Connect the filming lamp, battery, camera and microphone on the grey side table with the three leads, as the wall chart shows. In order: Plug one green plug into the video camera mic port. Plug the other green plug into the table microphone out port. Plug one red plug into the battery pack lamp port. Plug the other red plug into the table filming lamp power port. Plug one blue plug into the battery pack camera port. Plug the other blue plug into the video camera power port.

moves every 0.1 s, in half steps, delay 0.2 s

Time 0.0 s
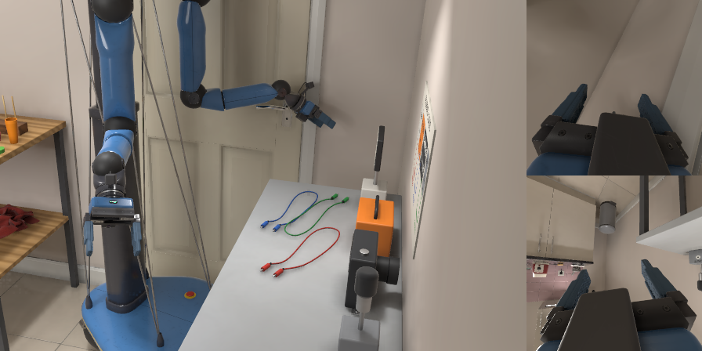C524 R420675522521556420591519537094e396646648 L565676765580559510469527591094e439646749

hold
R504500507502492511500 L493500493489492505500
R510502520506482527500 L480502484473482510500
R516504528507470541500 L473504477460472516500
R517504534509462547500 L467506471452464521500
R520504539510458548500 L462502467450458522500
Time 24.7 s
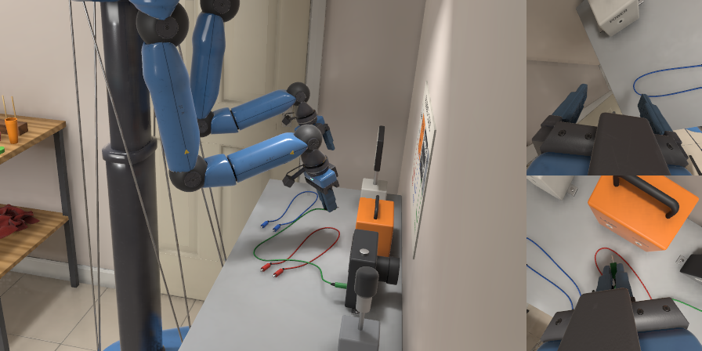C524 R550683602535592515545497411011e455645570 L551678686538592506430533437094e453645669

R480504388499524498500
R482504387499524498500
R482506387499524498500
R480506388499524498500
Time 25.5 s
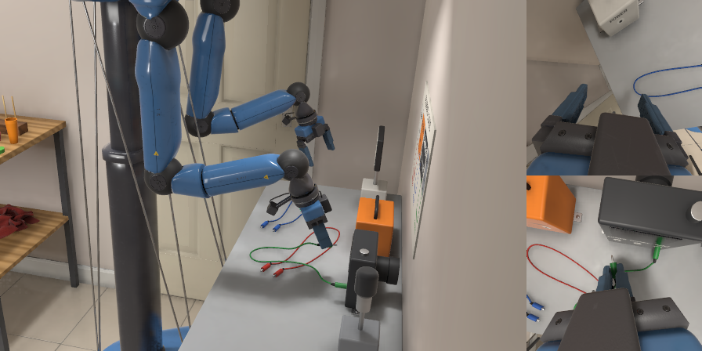C524 R542685553541591502511497401011e441646567 L551678686538592506430533437094e453645669

R480512388501522496500
R480512388501524496500
R483512394501524497500
R485510412501518497500
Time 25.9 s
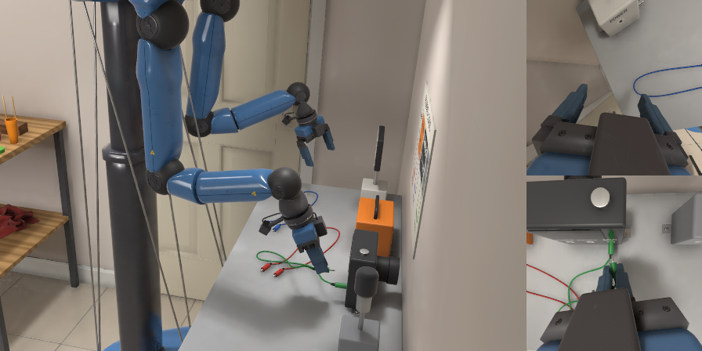C524 R538687528543590496494499400011e442646567 L551678686538592506430533437094e453645669

R489508434499514498500
R493504464
R498500488
hold
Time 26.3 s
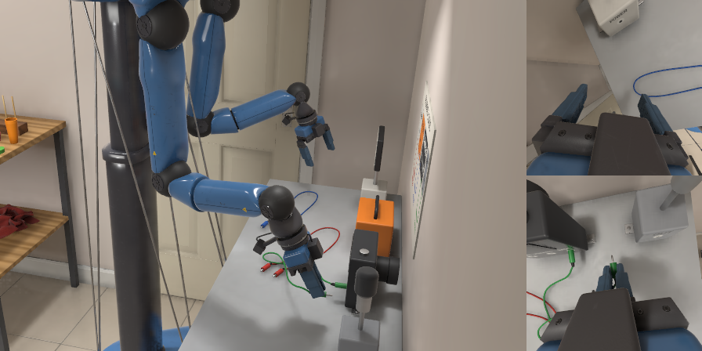C524 R535689509544589491480500402011e447646564 L551678686538592506430533437094e453645669

hold
hold
hold
hold
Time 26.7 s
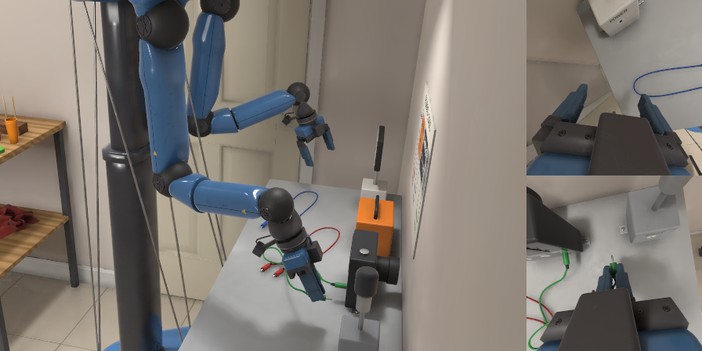C524 R534689507544589490479500402011e447646564 L551678686538592506430533437094e453645669

hold
hold
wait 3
R497510474
R493520445
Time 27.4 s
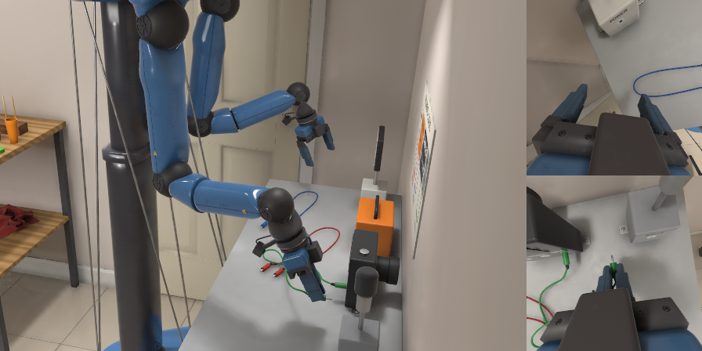C524 R534689507544589490479500402011e447646564 L551678686538592506430533437094e453645669

R492526431
R492528426500502500500
R499524432
R505518445
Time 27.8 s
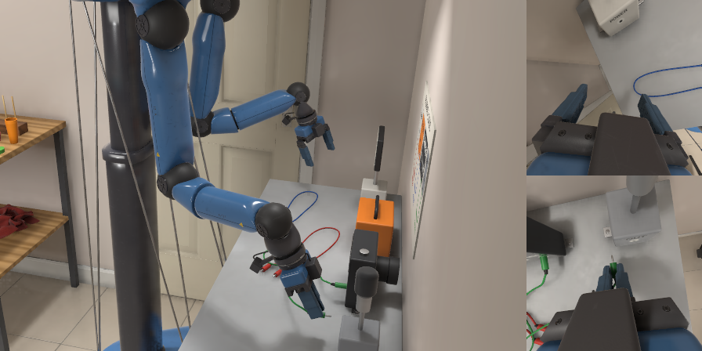C524 R533694496544589491479500402011e451645560 L551678686538592506430533437094e453645669

R512510468
R517502489
R520498497
R518498498
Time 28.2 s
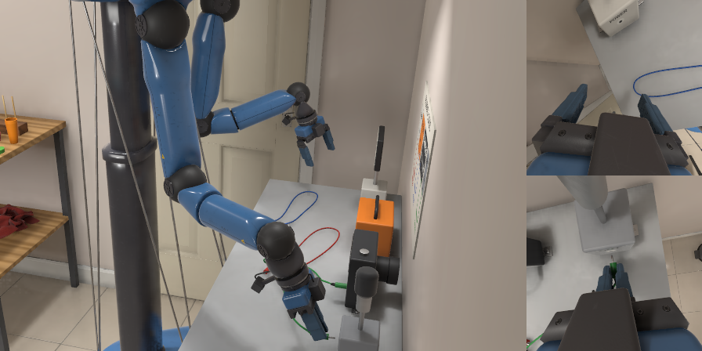C524 R535698485544589490478500402011e456644552 L551678686538592506430533437094e453645669

R516500496
R519500495501500497500
R521500494
R524500496
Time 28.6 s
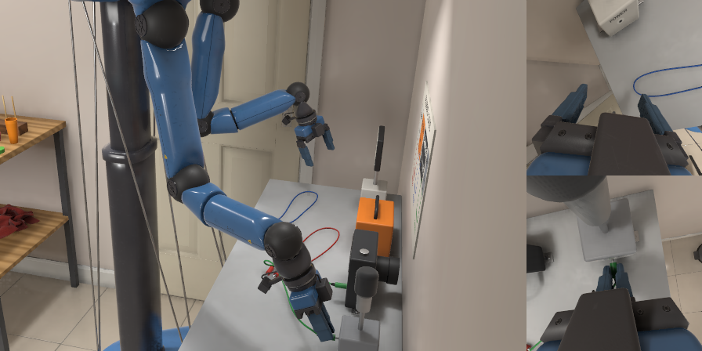C524 R538698485544589490478500402011e458643550 L551678686539592506430533437094e453645669

hold
hold
R508498497
R504498499
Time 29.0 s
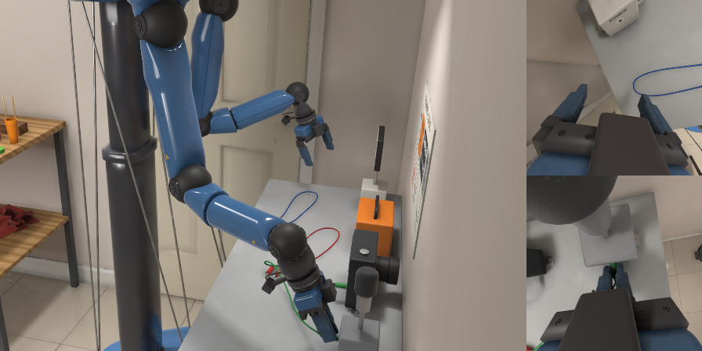C524 R539698484543590491478501403011e460643549 L551677686539592506430533437094e453645669

R500498500
R498498501
hold
hold
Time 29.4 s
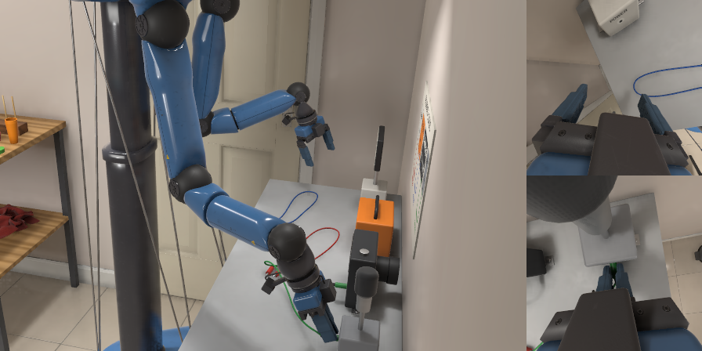C524 R539698484544589491478501402011e460643549 L551678686538592506430533437094e453645669

R499498503
hold
hold
R498498501500500500515
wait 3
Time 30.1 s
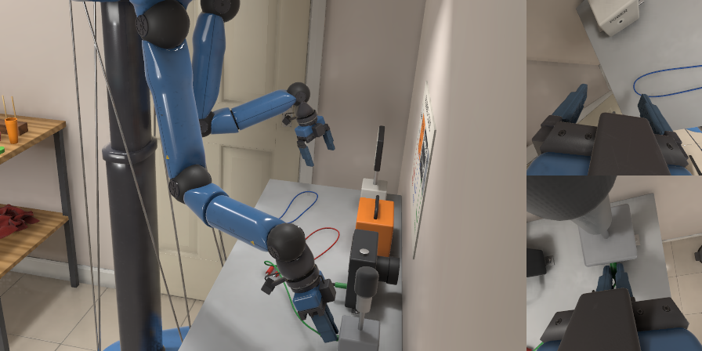C524 R539698485545589490478500403011e459643549 L551678686538592506430533437094e453645669

R498500501
hold
hold
hold
R481476507503508503500
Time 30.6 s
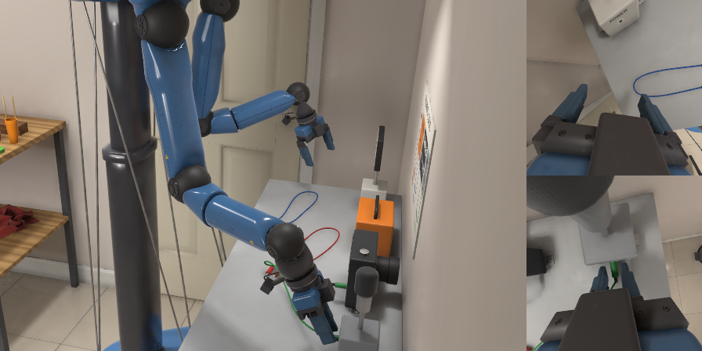C524 R539698485545589490478500403026e459643549 L551678686538592506430533437094e453645669

R464452517506516506500
R458448530508524505500
R461456544510530505500
R469470556508534505500
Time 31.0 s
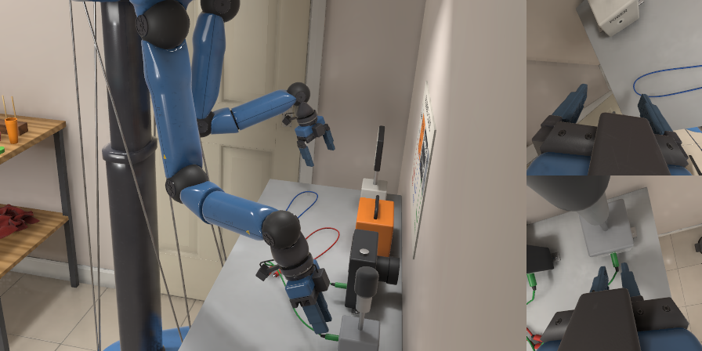C524 R534691487541590490470503405026e457644552 L551678686538592506430533437094e453645669

R478482563506534506500
R482492566506532506500
R482498566508532505500
R482502566509532507500
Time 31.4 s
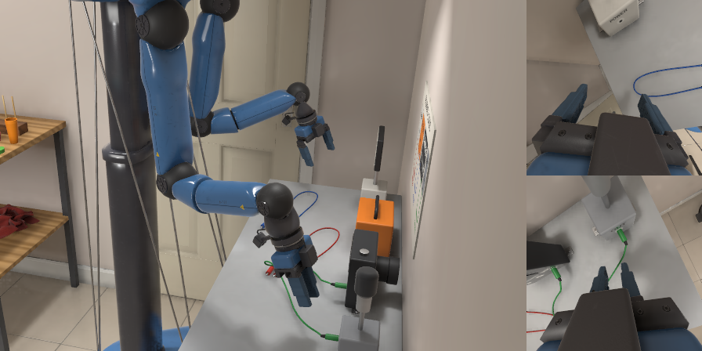C524 R528685500535593485446507416026e450646560 L551678686538592506430533437094e453645669

R482506566510532509500
R481510564510532509500
R481514564510532509500
R483516564510532511500
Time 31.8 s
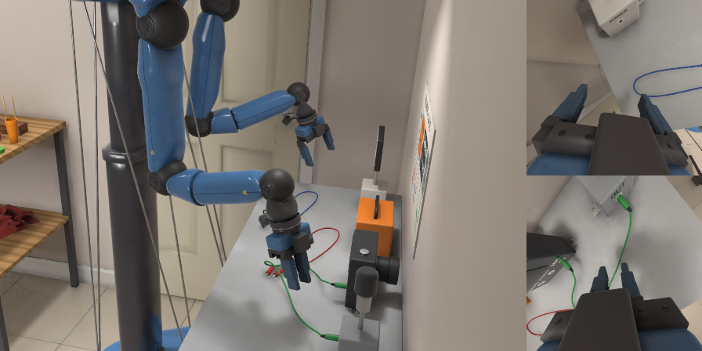C524 R524686515525595484427508432026e444646567 L551678686538592506430533437094e453645669

R482518562511530513500
R481518560511530513500
R483518559511530513500
R486516548508524510500
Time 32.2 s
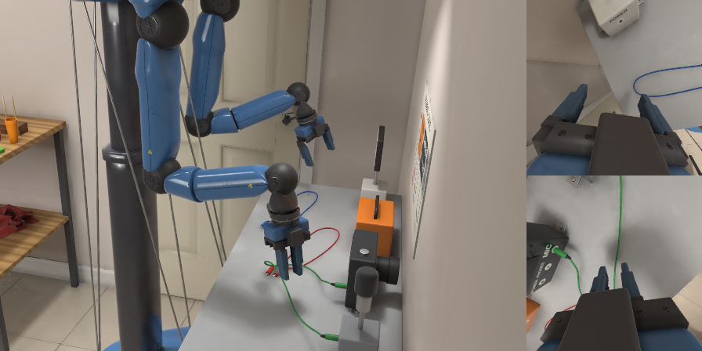C524 R519690529513598486412505452026e440646568 L551678686538592506430533437094e453645669

R489510534505516509500
R494504519504508505500
hold
R500500500500500500500
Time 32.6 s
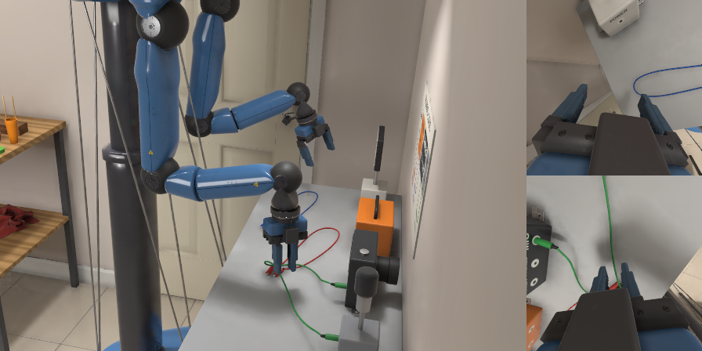C524 R517693538503599490405500467026e439646568 L551678686538592506430533437094e453645669

R499500498
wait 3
R500522494
R502544489
R502554489500502500500
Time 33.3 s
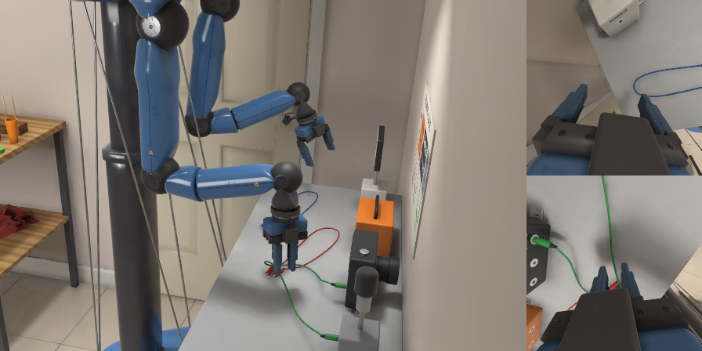C524 R517693538503599490405500468026e439646568 L551678686538592506430533437094e453645669

R501550491
R501542496
R500530500
R500514500
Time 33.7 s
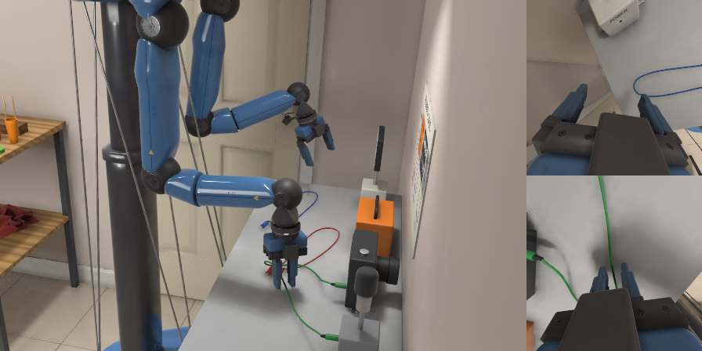C524 R517704536503599490405500469026e439646568 L551678686538592506430533437094e453645669

hold
hold
R500500500500500500474
hold
hold
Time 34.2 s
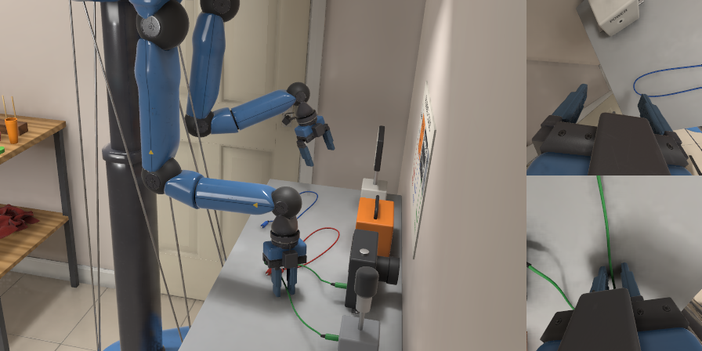C524 R517708536503599490405500469026e440646568 L551678686538592506430533437094e453645669

hold
hold
hold
hold
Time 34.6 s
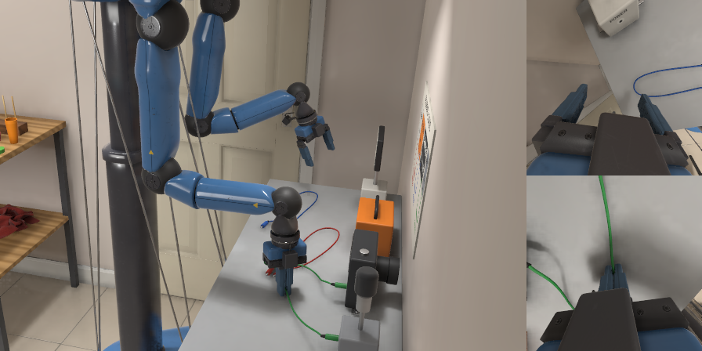C524 R517708536503599490405500469005e440646568 L551678686538592506430533437094e453645669

hold
R490480491
R482458481
R479450478
R478452476500498500500
R476458475500492500500
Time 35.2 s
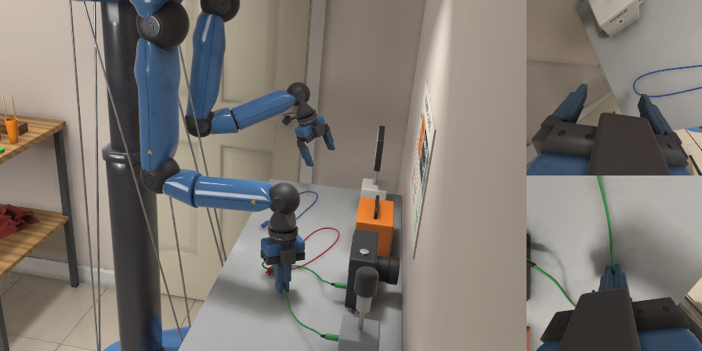C524 R515703534504599490405500469005e438646569 L551678686538592506430533437094e453645669

R475464471501486502500
R477474472501482502500
R480486475500480500500
R479494478498478501500
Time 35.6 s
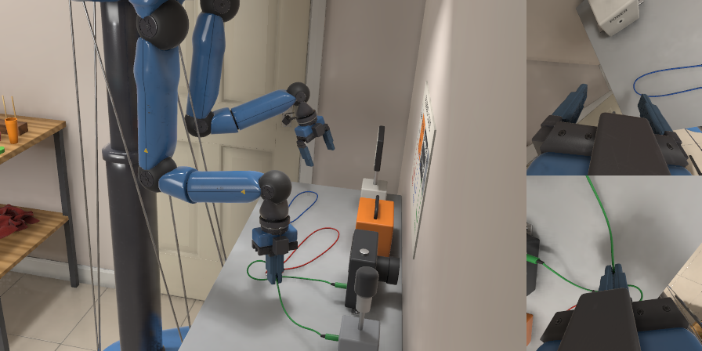C524 R510694528504599491407500463005e437646570 L551678686538592506430533437094e453645669

R479496478498478501500
R482500479500478500500
R482502479500478500500
R481508477500480500500
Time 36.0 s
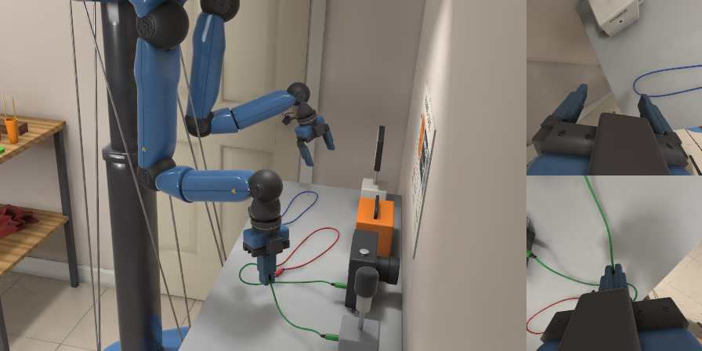C524 R505692523506599491414500448005e436646572 L551678686538592506430533437094e453645669

R480512475498480501500
R478522474498482501500
R475534473500488500500
R476540475500494500500
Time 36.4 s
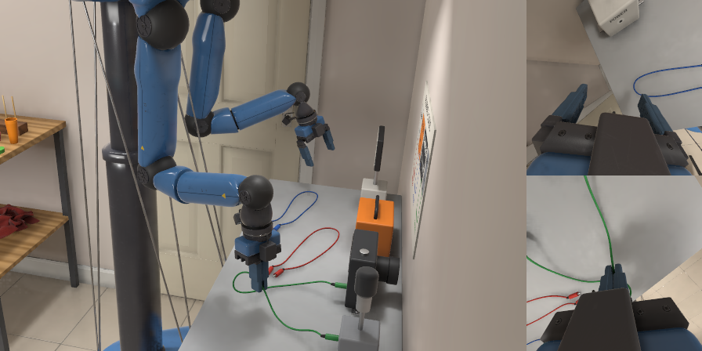C524 R501693518507599492424500435005e436646573 L551678686538592506430533437094e453645669

R479542478
R482540479
R485536482
R490522491
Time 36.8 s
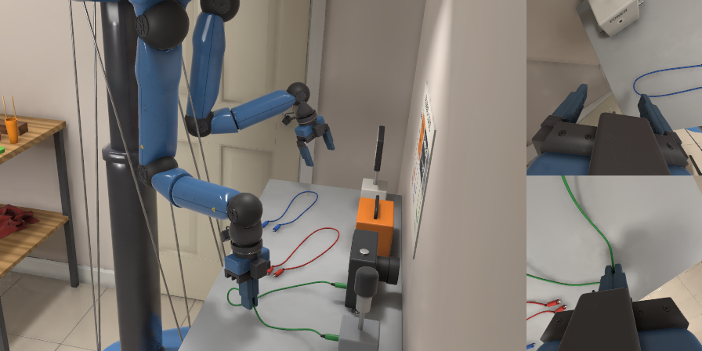C524 R496702512507599493428500430005e436646574 L551678686538592506430533437094e453645669

R497506497500500500521
hold
hold
hold
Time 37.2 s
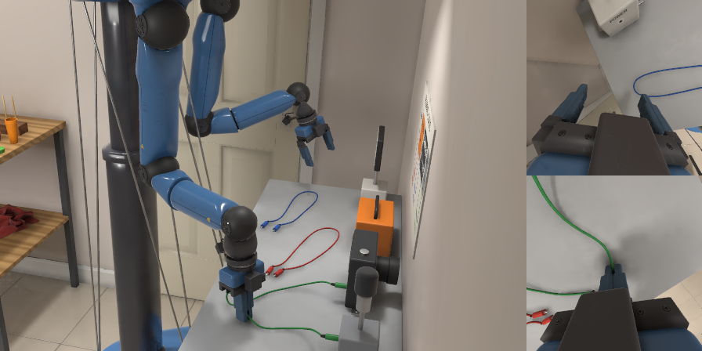C524 R494707510507600493428500430005e437646574 L551678686538592506430533437094e453645669

hold
hold
hold
hold
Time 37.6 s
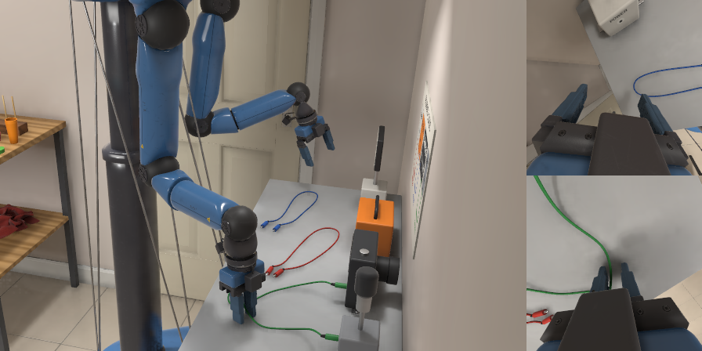C524 R494707510507599493428500430026e437646574 L551678686538592506430533437094e453645669

R496470501497500497500 L491502469501510502460
R500442500491500493500 L484506438499520504460
R526432495490500489500 L476508417500526506460
R553434487486500486500 L474510405498532507460
R560436483483500483500 L474510399498534507460
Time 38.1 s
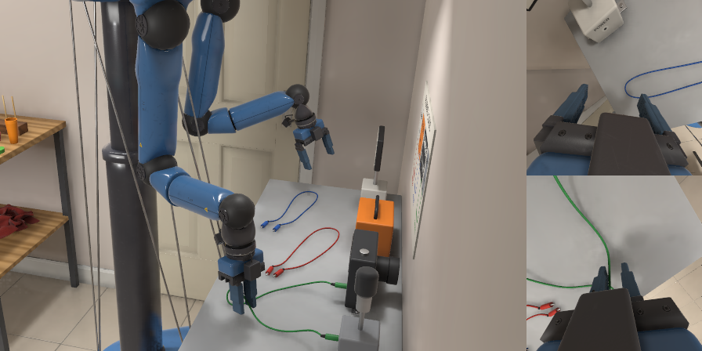C524 R494699510511599489428500430026e435645576 L549679677537593502423532445084e451645670

R551438483482500481500 L473510397498534507463
R522444490483500483500 L473510397496534508500
R490456497487500488500 L471512398496532508500
R485474501 L469510398496534508500
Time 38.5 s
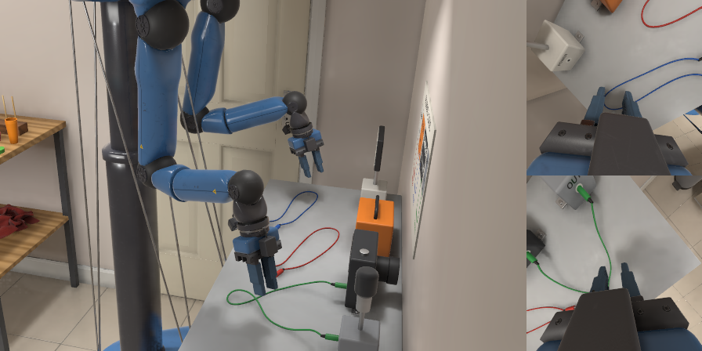C524 R506685506524594476428501430026e436645574 L543681655531595494410527466027e449644676

L469510396495534508500
R500500500499500498500 L472510395495534508500
L474512394495532510500
L472512395493532511500
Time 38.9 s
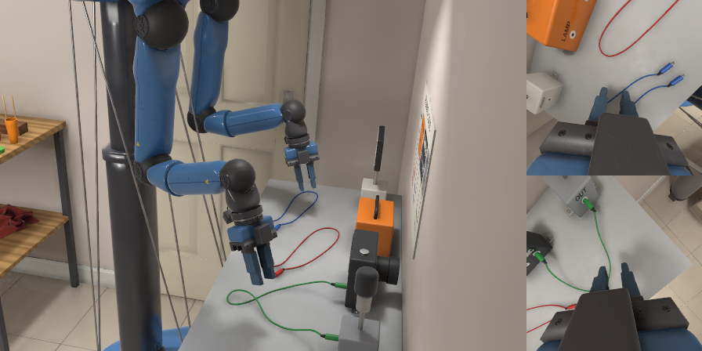C524 R504680506528592472428500430026e433645577 L536683632523596485403521489026e454645679

L471510396493534511500
L469510396493534511500
L469510398491532512500
L469508398491530512500
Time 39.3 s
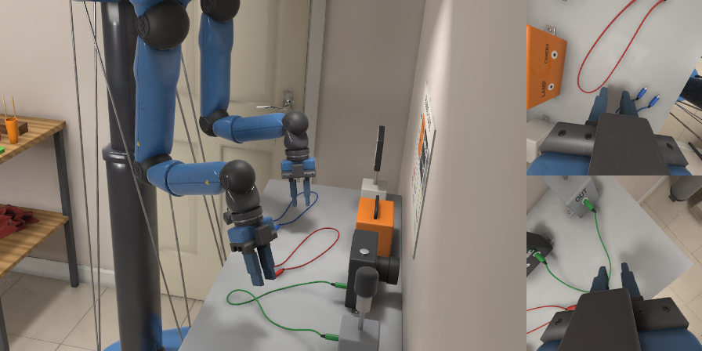C524 R504680506528592472428501430026e433645578 L530686609511597477402514513026e464646675

L471508398490530512500
L471510398490530512500
L470510400490530514500
L471508402488530515500
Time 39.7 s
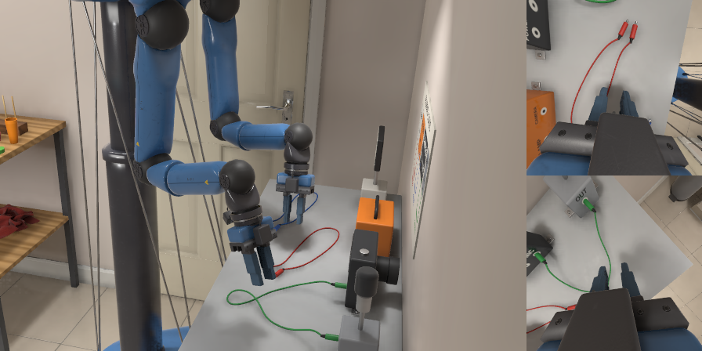C524 R504680506528592472428501430026e433645578 L523689587496596471407507535026e473646665

L472508406488528513500
L476506423490522512500
L484502444491516510500
L492500471
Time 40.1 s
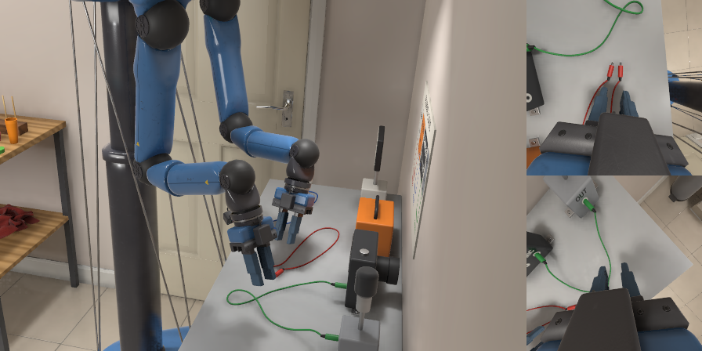C524 R504680506528592472428501430026e433645578 L516691566479592467416501554026e482643652

L497500491
hold
hold
hold
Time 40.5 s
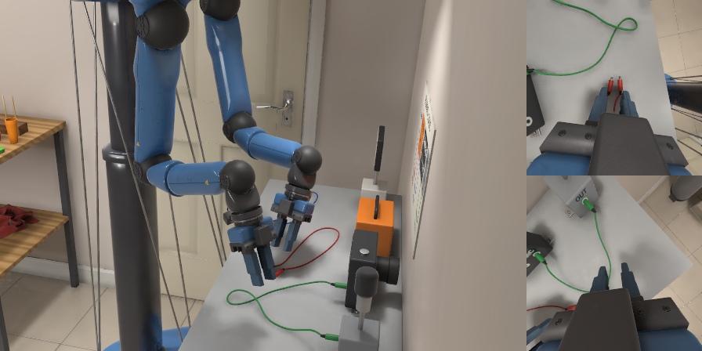C524 R504680506528592472428501430026e433645578 L515691560475590465419500558026e484641647

R499500498
hold
hold
L499522492500502500491
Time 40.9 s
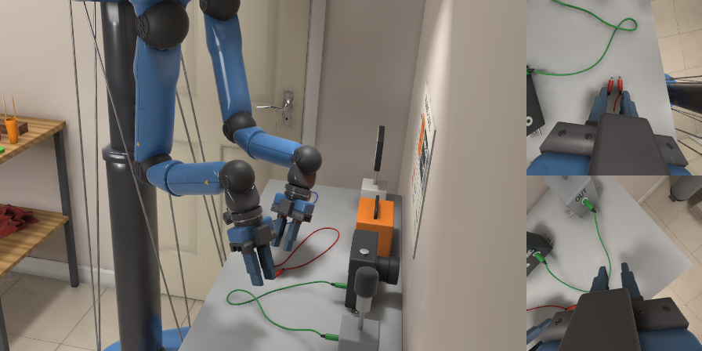C524 R504680506528592472428501430026e433645578 L515691560475590465419500558026e484641647

L499544485
L498552484
L500552487
L499542492
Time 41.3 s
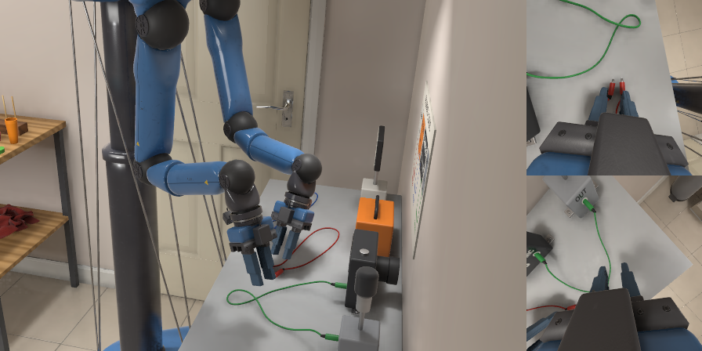C524 R504680506528592472428501430026e433645578 L514698558474590465419500559023e485640645

L499530496
L500516500
hold
hold
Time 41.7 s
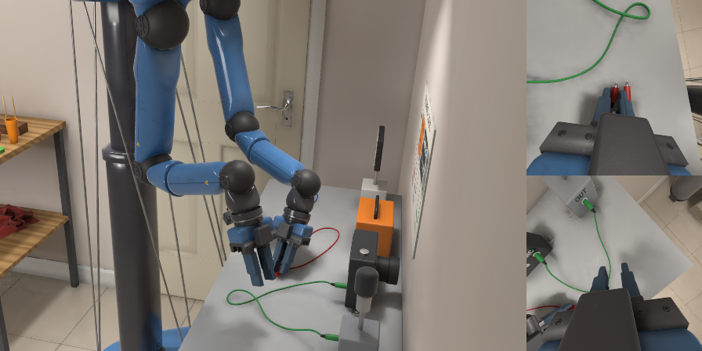C524 R504680506528592472428501430026e433645578 L514706557474590465419500559017e486639643

L498500501500500500483
hold
hold
hold
hold
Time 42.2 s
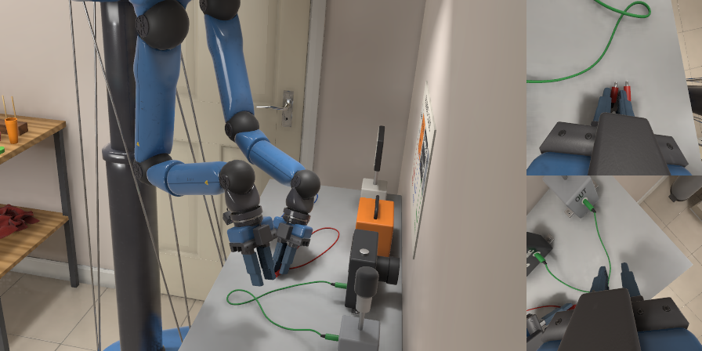C524 R504680506528592472428501430026e433645578 L514706557474590465419500559012e486639643

hold
L503470503502494499500
L510442509506484500500
L518430521510468498500
L528430530514452497500
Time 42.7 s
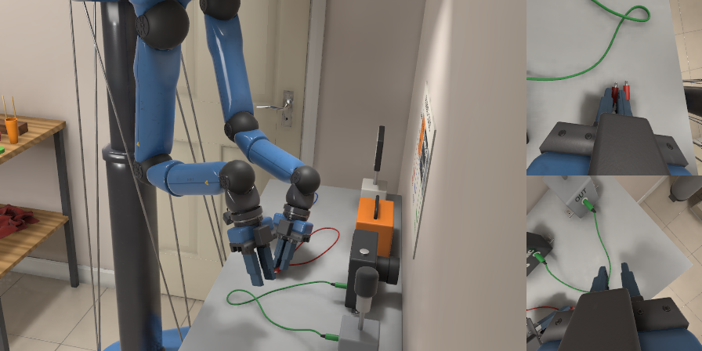C524 R504680506528592472428501430026e433645578 L515702557476591465417500556011e486640644

L533444539511446496500
L538460541509442495500
L539472543507440495500
L539478543504442494500
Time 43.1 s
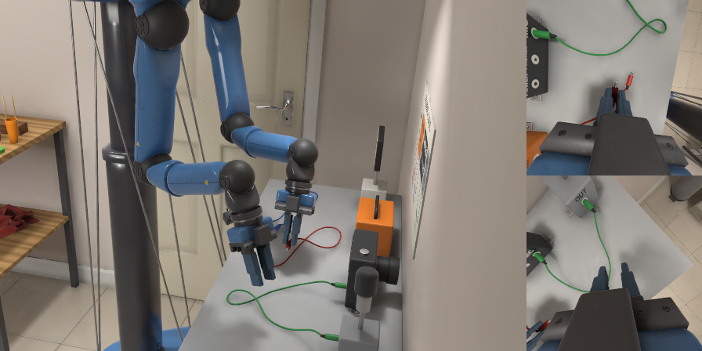C524 R504680506528592472428501430026e433645578 L521689564491594467403499523011e483642649

L541484543502442495500
L541488543501440496500
L540494545501440496500
L541498547499442496500
